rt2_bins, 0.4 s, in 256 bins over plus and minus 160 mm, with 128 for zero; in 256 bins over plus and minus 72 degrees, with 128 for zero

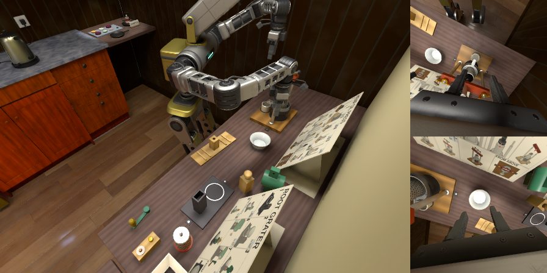R 469 -131 247, 0 0 -100, 23 -97 0, 50. L 388 156 366, -1 0 -100, 15 99 0, 50. Base. Camera 452 -929 846, -27 64 -72, 94 35 -4

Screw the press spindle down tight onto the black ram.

1 128 128 128 128 128 128 139 128 128 128 128 128 128 138 128 128 128
